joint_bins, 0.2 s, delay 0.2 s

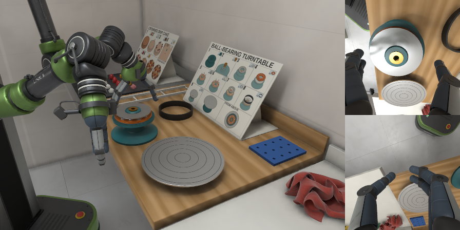R joints -1 11 111 -36 -101 -129, 533 -281 151, 0 0 -100, -42 91 0, 29, tips 0 -24 146, 12 23 147, -12 23 147. L joints -26 9 110 -36 -97 -126, 508 81 124, 0 0 -100, 78 63 0, 126, tips 0 79 143, 12 -85 140, -12 -85 140. Torso joints 662. Base. Camera 793 -778 522, -15 88 -45, 98 17 0

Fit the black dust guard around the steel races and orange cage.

128 128 128 128 128 128 60 128 128 128 128 128 128 128 128 128 148 136 115 129 133 131 254 128 128 128 128 129 128 128 130 129 128 128 128 128
